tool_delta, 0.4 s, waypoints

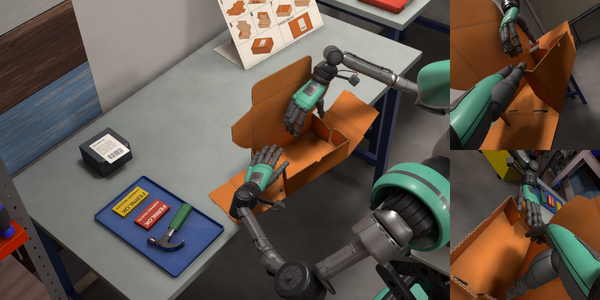R 176 1242 1345, -2 100 -2, -76 -2 -64, 96, tips 15 -12 123, 22 106 124, 4 106 125, -13 107 121, -28 105 102. L 56 1342 1203, 28 83 48, -26 54 -80, 31, tips 58 -102 75, 27 -143 97, 5 -153 102, -18 -145 97, -39 -122 87. Base. Camera 2140, -5 70 71, 100 6 0

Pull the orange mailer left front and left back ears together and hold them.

R506520554503500523499t500500500i500500500m500499500r500500500l500500500 L500506509498502499502t501502502i500499499m500499499r500500500l498503502 B500500500
